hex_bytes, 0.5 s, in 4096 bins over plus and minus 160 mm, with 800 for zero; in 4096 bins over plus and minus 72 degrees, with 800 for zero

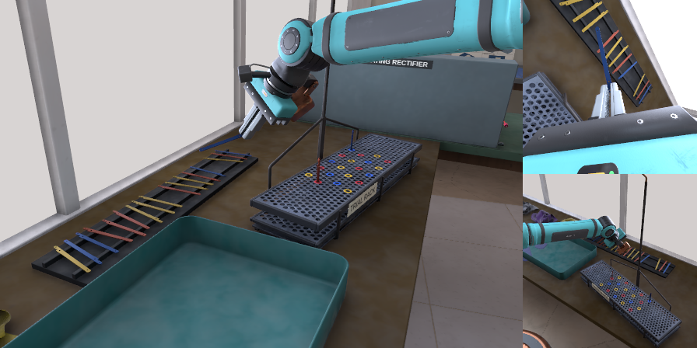R -24 266 851, -49 83 27, -51 -52 68, 5. Base. Camera 438, 1 39 92, 100 -2 0

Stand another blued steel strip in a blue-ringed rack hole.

4807474196AA7AF406F16800800800
